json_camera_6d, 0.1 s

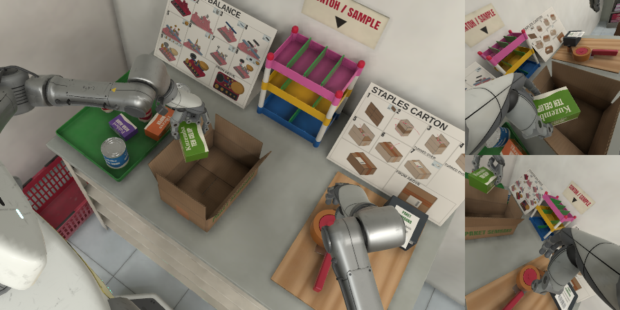R 245 145 980, -6 50 86, 2 -86 51, 59, tips 12 13 134, 25 88 136, 7 89 136, -12 89 131. L -119 -60 1131, -11 71 70, -89 24 -38, 38, tips 13 -16 134, 16 -92 136, 7 -48 68, -11 -47 60. Base. Camera 2024, 6 -50 -86
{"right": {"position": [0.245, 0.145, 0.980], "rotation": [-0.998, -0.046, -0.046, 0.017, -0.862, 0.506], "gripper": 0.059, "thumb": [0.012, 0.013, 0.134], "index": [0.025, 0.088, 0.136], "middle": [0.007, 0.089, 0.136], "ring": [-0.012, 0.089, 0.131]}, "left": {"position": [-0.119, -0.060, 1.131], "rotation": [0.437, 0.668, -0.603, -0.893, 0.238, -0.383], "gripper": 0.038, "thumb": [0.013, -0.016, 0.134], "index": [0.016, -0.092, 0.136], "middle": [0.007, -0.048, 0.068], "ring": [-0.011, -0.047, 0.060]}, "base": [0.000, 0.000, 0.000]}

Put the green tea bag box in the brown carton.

{"right": {"position": [0.245, 0.145, 0.981], "rotation": [-0.998, -0.046, -0.046, 0.017, -0.863, 0.505], "gripper": 0.059, "thumb": [0.013, 0.013, 0.134], "index": [0.025, 0.089, 0.136], "middle": [0.007, 0.089, 0.136], "ring": [-0.012, 0.089, 0.131]}, "left": {"position": [-0.063, -0.036, 1.126], "rotation": [0.558, 0.616, -0.556, -0.827, 0.353, -0.439], "gripper": 0.023, "thumb": [0.013, -0.026, 0.133], "index": [0.017, -0.082, 0.136], "middle": [0.007, -0.048, 0.069], "ring": [-0.011, -0.047, 0.060]}, "base": [0.000, 0.000, 0.000]}
